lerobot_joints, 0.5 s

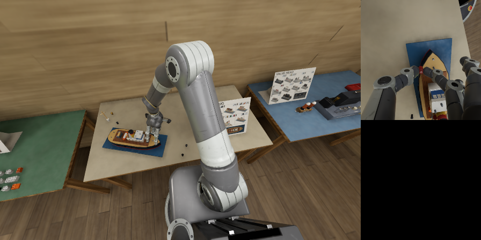R joints -18 37 13 112 -18 40 -129, 479 254 151, -7 3 -100, -90 43 7, 7, tips 0 -16 175, 30 95 177, 0 14 178, -30 95 176. Torso joints 888. Base. Camera 11 149 926, 57 -7 -82, -12 -99 0
{"j1.pos": -18.3, "j2.pos": 37.3, "j3.pos": 13.2, "j4.pos": 112.0, "j5.pos": -18.2, "j6.pos": 39.7, "j7.pos": -129.3, "grip.pos": 4, "thumb_x.pos": 0.0, "thumb_y.pos": -15.5, "thumb_z.pos": 175.2, "index_x.pos": 30.3, "index_y.pos": 94.8, "index_z.pos": 176.5, "middle_x.pos": 0.0, "middle_y.pos": 14.3, "middle_z.pos": 177.6, "ring_x.pos": -30.3, "ring_y.pos": 95.2, "ring_z.pos": 176.4, "t1.pos": 887.7, "forward.pos": 0.0, "left.pos": 0.0, "turn_left.pos": 0.0}

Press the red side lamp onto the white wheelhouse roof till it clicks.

{"j1.pos": -28.2, "j2.pos": 40.5, "j3.pos": 15.0, "j4.pos": 96.3, "j5.pos": -23.1, "j6.pos": 54.7, "j7.pos": -132.2, "grip.pos": 0, "thumb_x.pos": 0.0, "thumb_y.pos": -2.5, "thumb_z.pos": 170.4, "index_x.pos": 30.3, "index_y.pos": 94.6, "index_z.pos": 176.7, "middle_x.pos": 0.0, "middle_y.pos": -6.2, "middle_z.pos": 168.0, "ring_x.pos": -30.3, "ring_y.pos": 94.8, "ring_z.pos": 176.6, "t1.pos": 888.2, "forward.pos": 0.0, "left.pos": 0.0, "turn_left.pos": 0.0}
